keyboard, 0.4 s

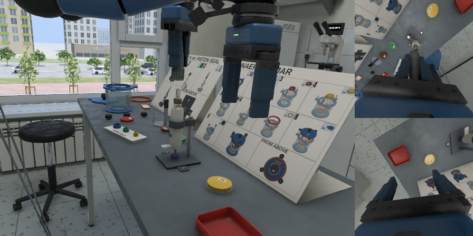R 116 87 425, 0 100 0, -24 0 97, 94. L 5 39 644, 1 100 0, -50 1 -87, 25. Base. Camera 304, 1 27 96, 100 -5 0

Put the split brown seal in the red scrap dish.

R> a30 r5 w61 x54 L> a17 r3 w66 l4 x24
